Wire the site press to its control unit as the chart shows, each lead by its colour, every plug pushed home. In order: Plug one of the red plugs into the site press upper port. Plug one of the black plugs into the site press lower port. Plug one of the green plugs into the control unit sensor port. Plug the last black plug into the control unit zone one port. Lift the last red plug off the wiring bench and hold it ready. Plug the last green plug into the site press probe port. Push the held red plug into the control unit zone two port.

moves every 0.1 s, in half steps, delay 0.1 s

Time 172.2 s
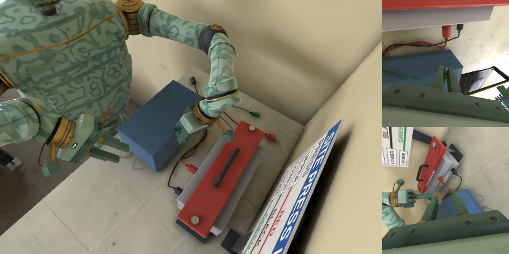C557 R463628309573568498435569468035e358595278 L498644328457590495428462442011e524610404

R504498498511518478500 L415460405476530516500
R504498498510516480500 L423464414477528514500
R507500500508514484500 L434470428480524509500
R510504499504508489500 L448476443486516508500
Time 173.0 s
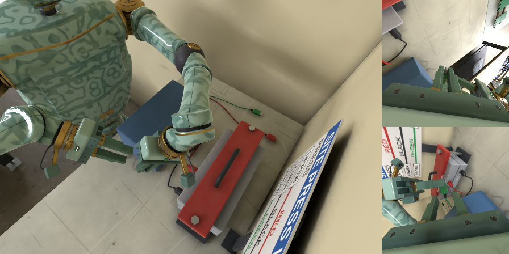C557 R466629308584554492445582483035e358603277 L475633302443581491422442476011e505608377

L499500502
hold
R500500500
R502500501
R502500501 L502500501
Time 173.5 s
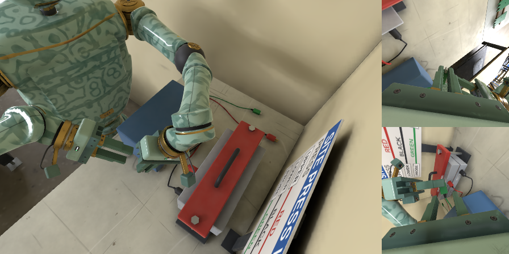C557 R466629308584554492445582483035e358603277 L475633302443581490422442476011e505608377

hold
R500500500
L499498502
hold
B500500503
B498498510
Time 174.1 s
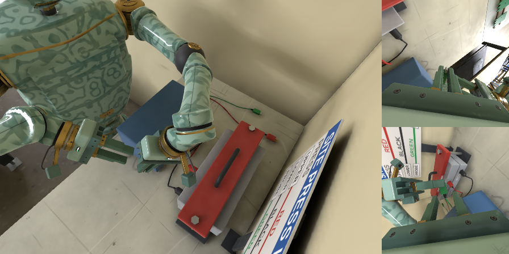C557 R467629308584554492445582483035e358603277 L475634302443581490422442476011e505608377

B496495520
B494493530
B492491540
B491488550
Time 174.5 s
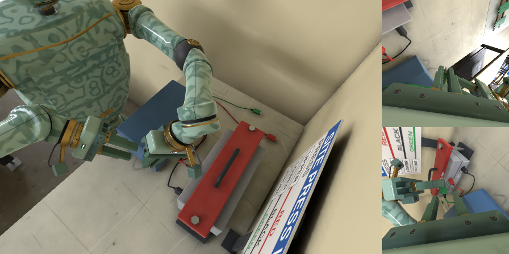C557 R469629311584554496446582480035e363603275 L478634306443581487424442471011e504608383

B489486559
B488484566
B487483572
B486481578
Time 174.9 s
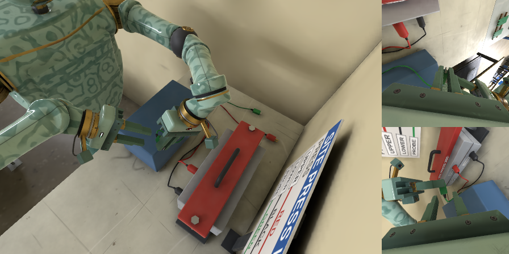C557 R477629324584554510450582472035e378603270 L487634320446581478429442459011e500608400

B485481581
B485480583
B485480583
B485480583
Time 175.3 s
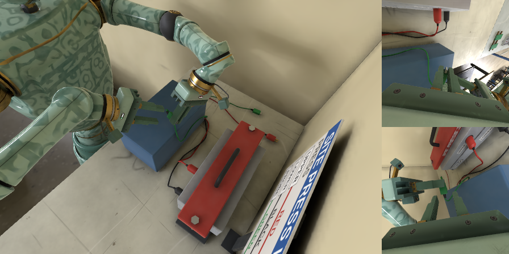C557 R484629344579554529458582461035e400603268 L495633342452581466441442444011e489608423

B485481580
B486482576
B487483570
B489485564
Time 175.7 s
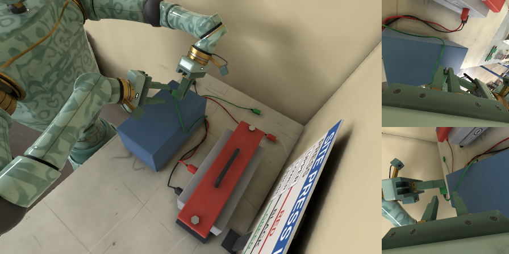C557 R487629364570554547468582452035e422603272 L497633365462581456455442432011e473608442

B490487556
B491489547
B493491538
B495494527
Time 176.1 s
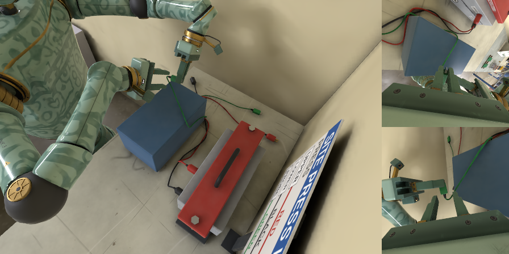C557 R486629380561554558478582447035e440603278 L496634383470581450468442425011e457608455

B497496516
hold
hold
hold
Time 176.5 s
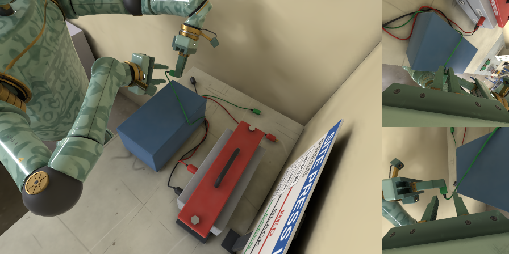C557 R485629384558554561480582446035e442603279 L495634387472581449471442424011e454608457

hold
R513508517498502499500
R527518533497502498500
R530522536
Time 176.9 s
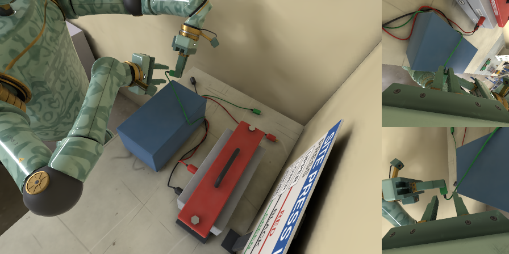C557 R486629385559554560480582446035e443603280 L495633387472581449471442424011e454608457

R524518526499500497500
R511510513499500497500
hold
hold
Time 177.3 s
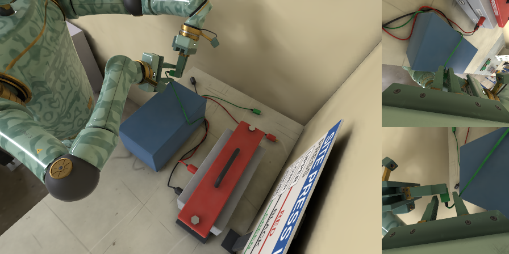C557 R491633390560554559480581445035e448605286 L495634387472581449471442424011e454608457

R498498499500500500465
hold
hold
hold
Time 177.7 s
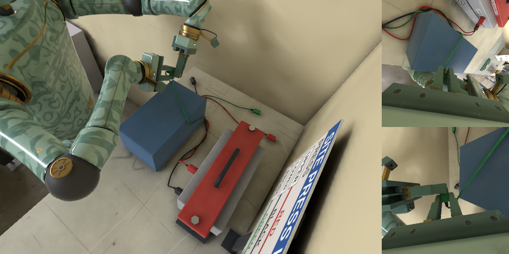C557 R491633390560554559480581445019e448605286 L495634387472581449471442424011e454608457

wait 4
R497498501
hold
hold
L500500500500500500522
hold
hold
R498498499 L497498501
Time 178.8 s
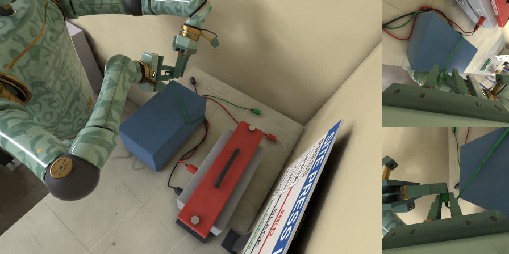C557 R491633390560554559480581445019e448605286 L495634387472581449471442424033e454608456

hold
hold
L506484510
L518456529
R494508510495506509500 L532474536e501482479
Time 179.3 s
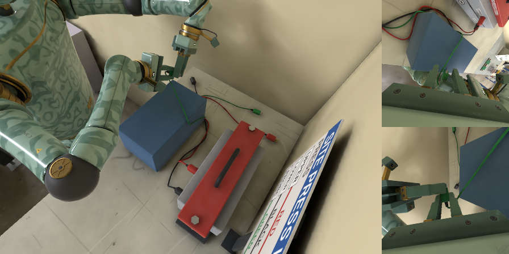C557 R491633390560554559480581445019e448605286 L495633388472581449471442424033e454607457

R484522527486516524500 L550534525501500498500e501510452
R478536540477526538500 L556592519501512487500e501540447
R477538542472534544500 L550612525501528468500e499556483
R473536542467538543500 L536602552501540452500e498568543
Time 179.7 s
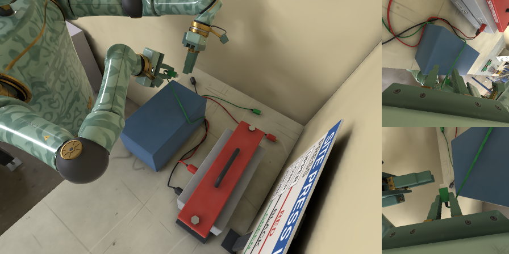C557 R489637395556568548463572442019e454600297 L505637393473582450467443425033e454608449

R468534542465540542500 L521576585502544445500
R465534542465544539500 L509556610506546448500
R466534541463544538500 L503544620509546450500
R469530540462546536500 L501536615511544455500
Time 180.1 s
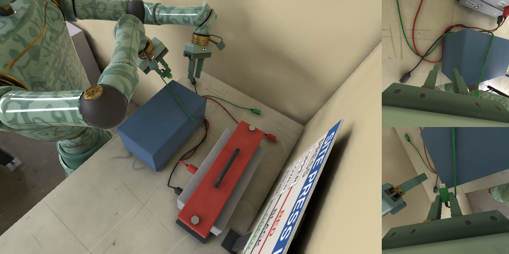C557 R483645403540590515428541444019e460591323 L510654409490590457429463440033e452621464

R471528541462546533500 L497530606512542461500
R466528541464542525500 L498526590512536468500
R461530537470534519500 L497520571511528474500
R467548527478522513500 L498512546508520484500
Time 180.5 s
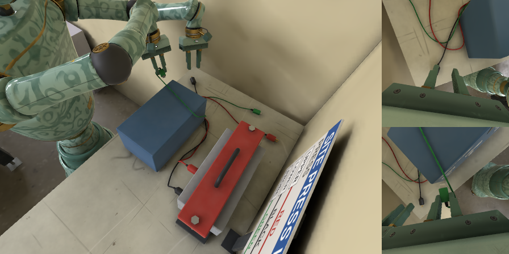C557 R477652411517596480407509464019e457589352 L510661431506593465407492463033e445631482

R482574515 L498504520
R489586496499488502500
R485576475503460502500
R483562462505442503500
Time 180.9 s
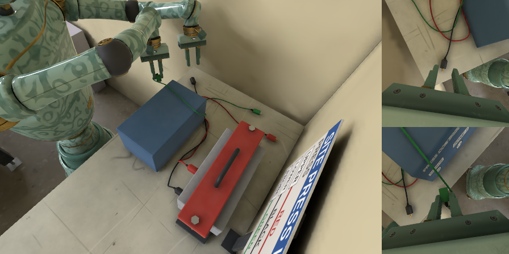C557 R473665414510594468405500470019e455597362 L510663437510594467404500472033e443633486

R483558457503434502500e525524435
R499552460502440501500
R515540463501450503500
R521524473501466503500
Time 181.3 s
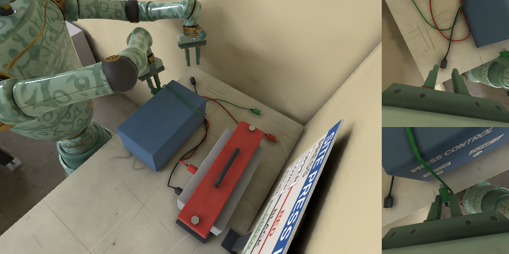C557 R472676406522595476426500433019e460601351 L510663437509594467404500471033e443632485

R511512486
hold
hold
R498506499
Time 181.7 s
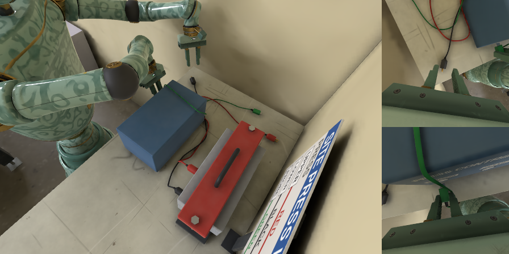C557 R474679402525595479436499423019e461601347 L510663437509594467404500471033e443633485

R498506499502498501500
hold
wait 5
R498504496
R499504495500498500500
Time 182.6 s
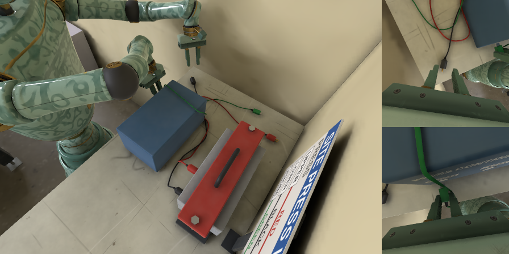C557 R474679402525595479437499422019e461601347 L510663437509594467404500471033e443632485

R498504492501496498500
R497504493
R500502493502496501500
R505504491
